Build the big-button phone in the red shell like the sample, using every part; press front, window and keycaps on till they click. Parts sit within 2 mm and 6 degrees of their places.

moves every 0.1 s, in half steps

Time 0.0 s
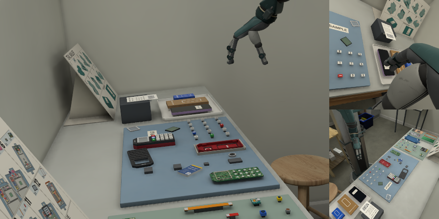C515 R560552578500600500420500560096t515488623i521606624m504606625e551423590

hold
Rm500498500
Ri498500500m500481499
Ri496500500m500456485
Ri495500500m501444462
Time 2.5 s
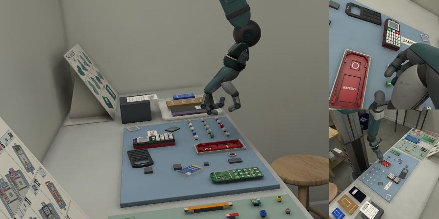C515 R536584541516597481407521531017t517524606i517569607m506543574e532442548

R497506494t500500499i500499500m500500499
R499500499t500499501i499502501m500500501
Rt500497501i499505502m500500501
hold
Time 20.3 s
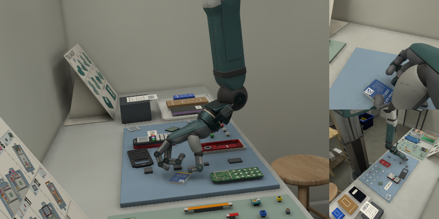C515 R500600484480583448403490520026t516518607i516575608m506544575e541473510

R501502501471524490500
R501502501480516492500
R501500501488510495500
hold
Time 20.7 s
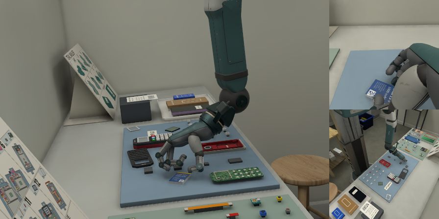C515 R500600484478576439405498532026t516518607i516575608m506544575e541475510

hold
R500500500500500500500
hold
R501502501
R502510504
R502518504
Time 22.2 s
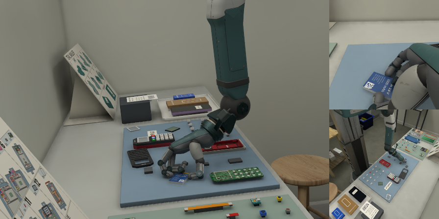C515 R500605484478576439405498532021t517521607i517571608m506543574e543480511

Ri501495500
Rt499500500i500500499
Ri500499499
Rt499502499i500497498m500500498
Rt499504498i501494498m500500497
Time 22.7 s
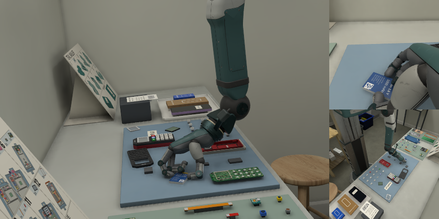C515 R500605485478576439405498532019t518522606i517569607m506544573e543480511

R501502499503498500500m500500497
R501502499507494498500t499505499i501494499m500500497
R501502499514490497500m500500497
R500502500520486493500m500500497
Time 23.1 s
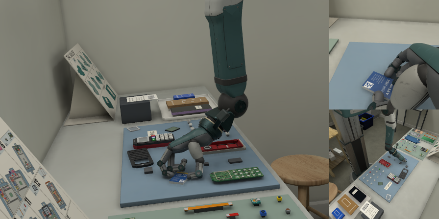C515 R500606485482581444404497527019t518522607i517569607m506544569e542478511

R500502500520486493500i501493498m500500497
R500502497518486495500
R500502497520484496500t498505498m500500497
R501502499522482496500
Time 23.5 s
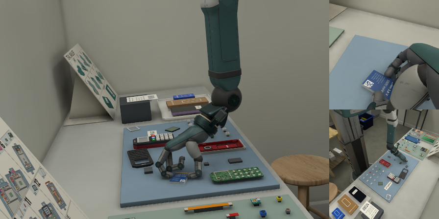C515 R500606485490588454402498518019t519522607i517569607m506544566e541474510

R501504499521480498500m500500497
R501504499521480498500
R503504497520480499500
R503504497520480499500m500501499
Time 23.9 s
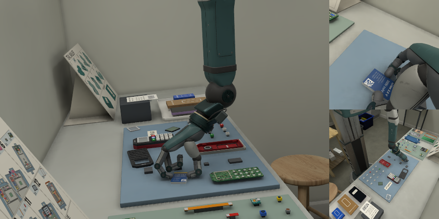C515 R500606485496594466400497503019t519522607i517569607m506544563e540471509

R503504497520478499500
R503504497518478501500
R503504497518478501500
R503504497520476502500
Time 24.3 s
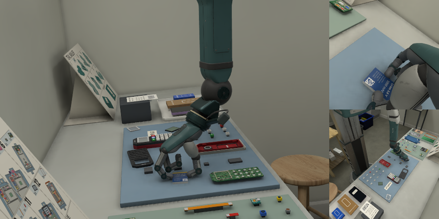C515 R500606486501598481401498485019t519522607i517569607m506545563e540469509

R503504497519474503500
R503504497519474503500
R503504497517474505500
R503504497519474506500
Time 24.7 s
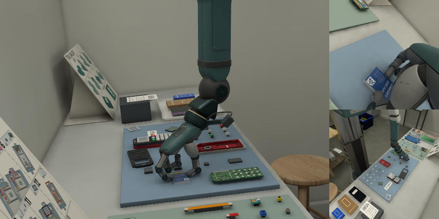C515 R500606486499600495406497467019t519522607i517569607m506545563e540468508

R503504497519474506500
R503504497517474508500
R503504497517474508500t497505497
R503504497517474508500
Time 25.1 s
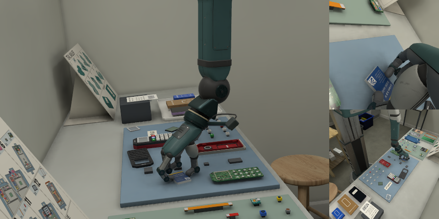C515 R500606486493600507414497449019t518522607i517569607m506545563e541467507

R503504497516476509500
R504504498516476509500
R504504498516476509500
R504504498515476511500
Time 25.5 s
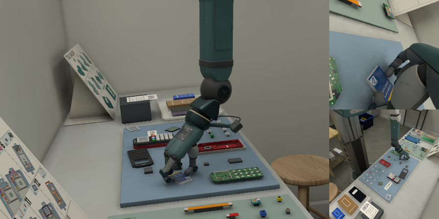C515 R499605486484597516424498435019t518522607i517569607m506545563e541467506

R504504498513478512500
R504504501513478512500
R504504501515478513500
R504504501515478513500
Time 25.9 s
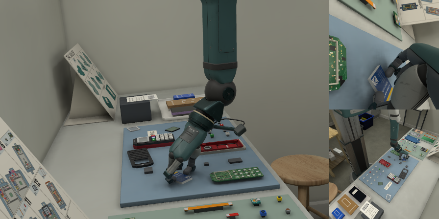C515 R499605486473594521434497425019t517523607i517569608m506545563e542468505

R504506501513478515500
R506504500512480516500
R506504500512482516500
R504504501512482516500
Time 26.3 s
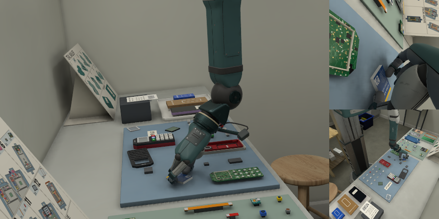C515 R499605486457587524447497415019t517523606i517570608m506545563e543470504

R504504501512482516500
R504504501511484518500
R504504501509488514500
R503504500506492508500
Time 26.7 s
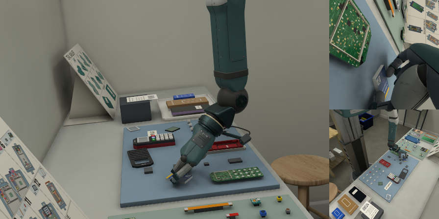C515 R499605486445580525457498410019t517523606i517570608m506545563e544473504

R503504500503496506500
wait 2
Rt499503499i501494499
Rt500501500i501498500
Rt500499500i500501500
Rt500496500i500503500
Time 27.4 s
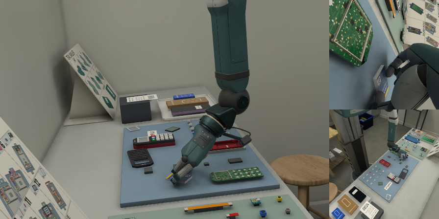C515 R499605486443579524458497409019t517523606i517570608m506545563e544474504

Ri500503500
Rt500497500
R501502501i500502500
R501492501t500498500i499502500
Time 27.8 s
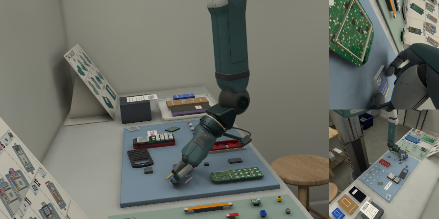C515 R499605486443579524458498409023t516520606i517572608m506545563e544474504

R501482501i499502500
R499476501t500500501m500499503
R499476501t500501500m500499507
R500484500m500499509
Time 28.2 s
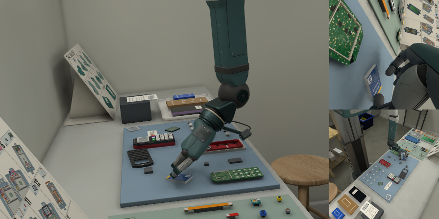C515 R499601486443579524458498409024t516519607i516574608m506544566e543469503

R500494500m500500506
Rm500500505
Ri500500499
Rt499494502i499506502
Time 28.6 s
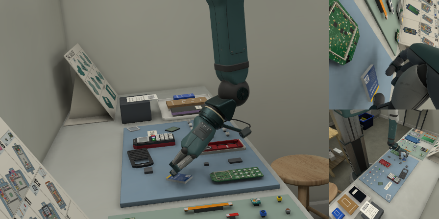C515 R499600486443579524458498409024t516520606i516574608m506543573e543468503

R500500500497504497500t499492506i499509507
R500500500491508495500
R497498500483516492500
R497498500477522490500t500497503
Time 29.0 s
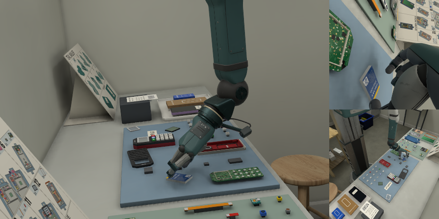C515 R499600486448582522452493413036t515512612i515583615m506543574e542468503

R497498500472528486500
R497498500468530485500t500499501
R496498499467532483500
R497498500467532483500
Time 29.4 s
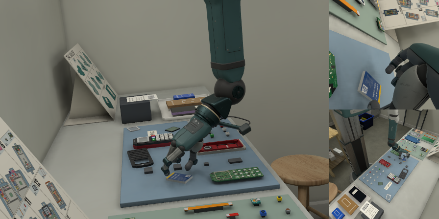C515 R499600485464593510430480432037t515511613i515583615m506543574e542468505

R496498502467532486500
R496498502467532486500
R499500501465532485500
R499500501465532485500
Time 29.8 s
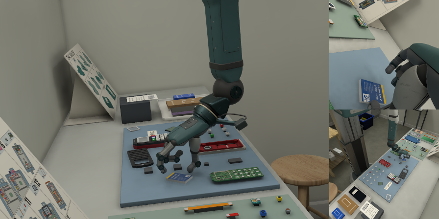C515 R499600485474596495415475454037t515511613i515583615m506543574e541468507

R497500503467532486500
R497500503467532486500
R499502501467530486500
R499502501467532486500
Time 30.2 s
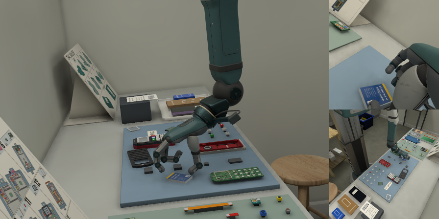C515 R499600484481594473404477486037t515511613i515583615m506543574e541469508

R500500503465532485500
R500500503464532486500
R500502503465530487500
R500504503467530486500
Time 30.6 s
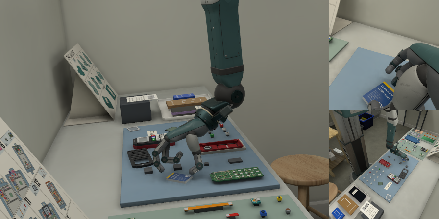C515 R499600484482587455402485511037t515511613i515583615m506543574e541472509

R500502503468528487500
R499500501473524489500
R499500501480518492500
R499502501488510495500
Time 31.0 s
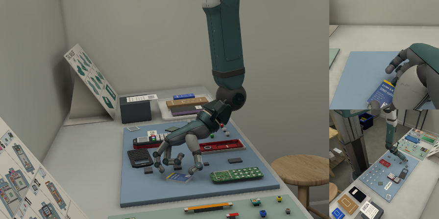C515 R498600484479578440405499531037t515511613i515583615m506543574e541473510

R500502500494504497500
R501500501
R501500501500500500500
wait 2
R504504504
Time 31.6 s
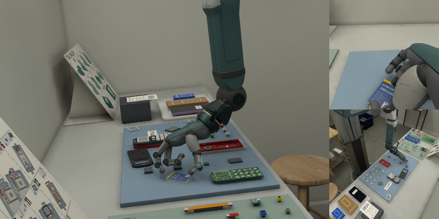C515 R498600484479577439405500532037t515511613i515583615m506543574e541474510

R509508508
R507516507
R504522504500500500500
R501522501
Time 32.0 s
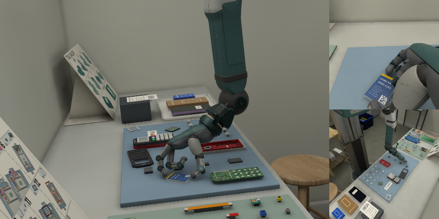C515 R500603485479577440405500533037t515511613i515583615m506543574e542477511

R499518501
R500514500
hold
Rt498500501i498500501
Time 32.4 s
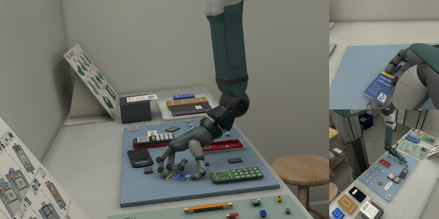C515 R500604485478577440405499533037t517511613i517583614m506543574e542478511

hold
Rt498504496i499495493
Rt499506494
Ri500494494
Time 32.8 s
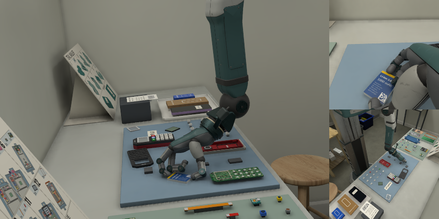C515 R500605484479577440405500532033t518513609i516579608m506543574e542479511

Rt498502499i500499500
Rt498503502i500495501m500500499
Rt498508501i501491499m500500497
Rt499513499i502488497
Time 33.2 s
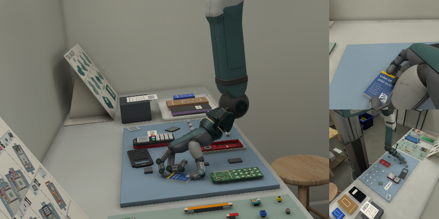C515 R500605485479577440405500533032t518514609i516578609m506543572e542479511

R500506500504498498500m500500497
R500506500510494498500t499513498i502488496m500500497
R500504500514490497500m500500497
R499504499518486495500m500500497
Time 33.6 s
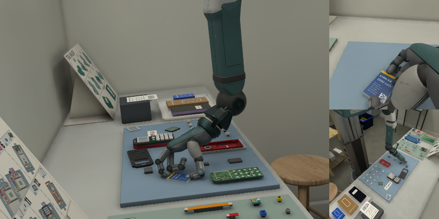C515 R500605485484582445404500528031t519514609i516577608m506543568e542477511

R499506499521484495500t497513498m500500497
R501506499521482495500
R501506499521482495500m500500497
R501506499521480498500
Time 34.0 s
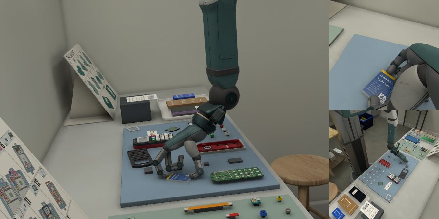C515 R500605485492589455402500517031t520514610i516577608m506543566e541473510

R501506499521480498500
R503506497521478498500i502489497m500501498
R503506497520476499500
R504506498521476500500
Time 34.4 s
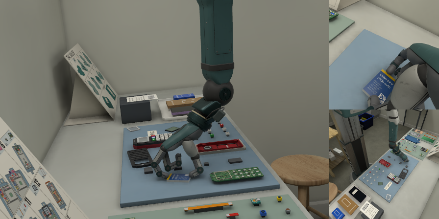C515 R500605485499595468400499502031t521514609i516577608m506544563e540469510

R504506498521476500500
R504508498520474502500t495513498m500501500
R504508498520474502500
R504508498520474502500
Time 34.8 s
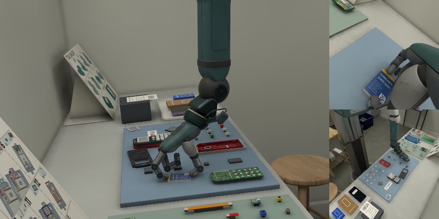C515 R500605486503599484402500482032t520515609i516577608m506545563e540467509

R503508497519474503500
R503508497519472506500
R503508497519472506500
R503508497519472506500
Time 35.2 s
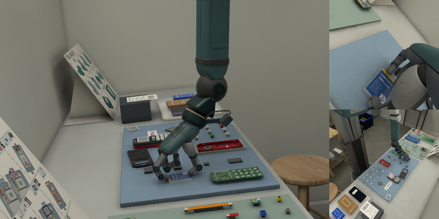C515 R499605486500600498407500463032t519515609i516577608m506545563e540466508

R504508498517474508500
R506508497515476508500
R506508497512482505500
R504508498509486502500
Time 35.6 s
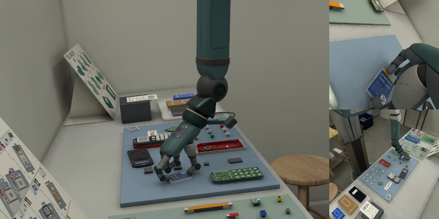C515 R499605486495600507413499450031t517515609i516577608m506545563e540466507

hold
hold
hold
R504508498503494500500
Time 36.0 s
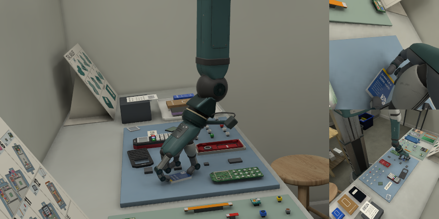C515 R499605486494599509414500448031t517515609i516577608m506545563e540466507

R504508498504492501500
R504506498504494501500
hold
R504504498
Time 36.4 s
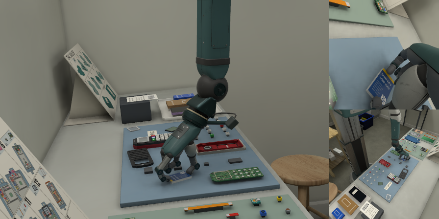C515 R499605486493599510416500446031t516515610i516577608m506545563e540466507

hold
R503504500
R503502500
hold
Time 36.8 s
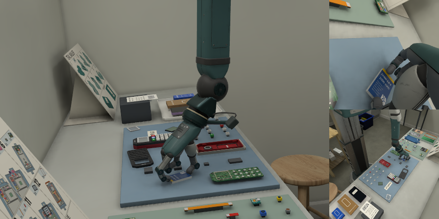C515 R500605486493599510416500446031t515515610i516578608m506545563e540466506

R503500500
R503498500t501512497
R501494499
R501484501
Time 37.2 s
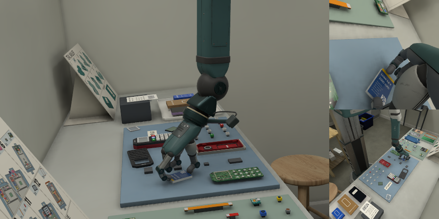C515 R500604486493599511416500445031t515515610i516577608m506545563e540465506

R505474507
R515464519500504500500t502512498
R529458537500506497500
R544468559500508497500
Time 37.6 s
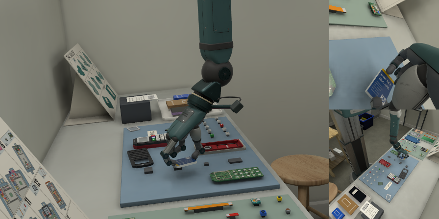C515 R505596492494599511415501448031t516515610i516577608m506545563e539457507

R556482575503512497500
R562494581501512496500
R561498582501514496500t502513497i501490497
R561502582501516496500
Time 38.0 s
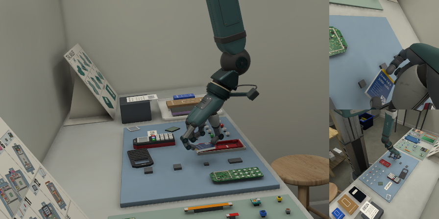C515 R518594509498599512410503457031t517515610i516577608m506545563e536453515

R559502581501518496500
R559504581501518496500
R556510578501518496500
R547524567501518496500
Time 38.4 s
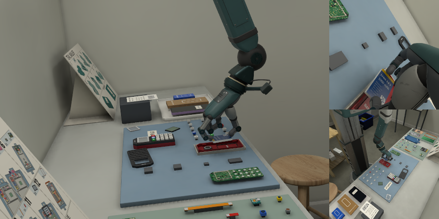C515 R532596525503599512405506470031t517515610i516577608m506545563e533456526

R536536552501514496500
R520534532501508499500
R508528515
R502516504
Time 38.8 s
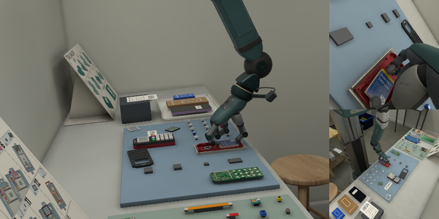C515 R536603531504599513403508475031t517515610i516577608m506545563e533464533

hold
hold
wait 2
R499500501499502499500
R499500501498504496500
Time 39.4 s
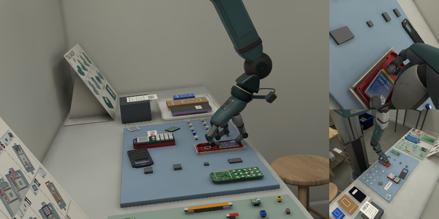C515 R536603531505599513403508475031t517515610i516577608m506545563e533464533

R499500499497506494500
R499500499497506494500
R500500500497504494500
R499500501498504496500
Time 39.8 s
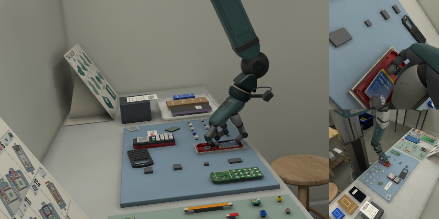C515 R536603531509599510403511480031t517515610i516577608m506545563e533463533

R497500500498504496500
R499500499498504496500
R500500500498504496500
R500500500t502513496i501490497
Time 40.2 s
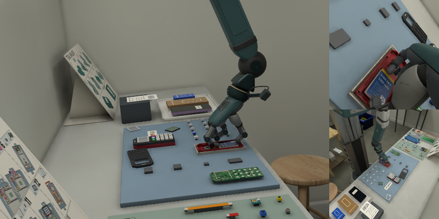C515 R536603531513599509403514482031t517515610i516577608m506545563e533462533

hold
hold
hold
hold
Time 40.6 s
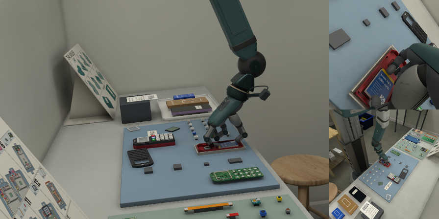C515 R535603531513599508403514483031t518515609i516577608m506545563e533462533

R500500500501498501500
R500500500501496501500
R500500500501496501500
R500500500503496500500
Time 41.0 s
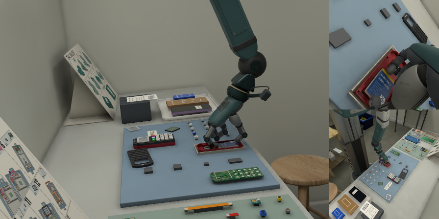C515 R535603531512599510403514480031t518515609i516577608m506545563e533462533

hold
hold
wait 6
R500496500t500507499i500493499
R500490500t500501500i500499500
